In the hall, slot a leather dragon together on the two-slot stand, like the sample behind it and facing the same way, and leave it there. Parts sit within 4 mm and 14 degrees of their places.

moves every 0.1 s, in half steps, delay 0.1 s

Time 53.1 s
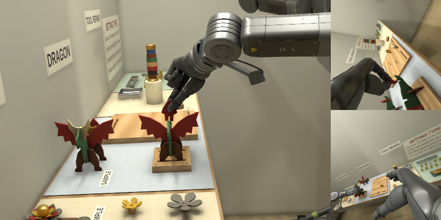C516 R567486563473545415407508535096t515488623i521606624m504606625r487607622l472604602e587502661 L497555456439579510493507400000t514463624i522451625m506448625r490458556l478458551e596515408

hold
L500498502500498500500
L500500504502490498500t506477491i499507496r499499499
L500502504507484495500
L500502504509480495500
L502504504506484497500
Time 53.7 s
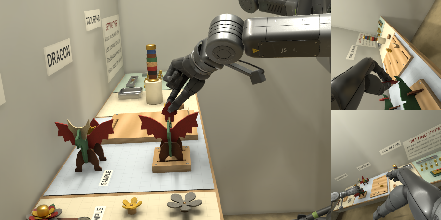C516 R567486563473545415407508535096t515488623i521606624m504606625r487607622l472604602e587502661 L497555457440580507502510401000t514463624i523451625m506448625r489457556l478458551e597516408

L502506504502492498500
L502508502
L500510502
L500510502
L502508502
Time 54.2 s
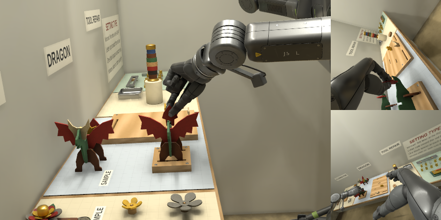C516 R567486563473545415407508535096t515488623i521606624m504606625r487607622l472604602e587502661 L497558457441580506506511401000t514463624i523451625m506448625r489457556l478458551e597516408

L502504502
L502504502
L500506502
L500506502
L502506502
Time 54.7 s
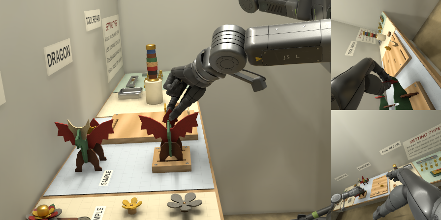C516 R567486563473545415407508535096t515488623i521606624m504606625r487607622l472604602e587502661 L497560457441580506506512401000t514463624i523451625m506448625r489457556l478458551e597516408

L502508502
L502506502
hold
hold
hold
Lt505481493i499503499m499507497
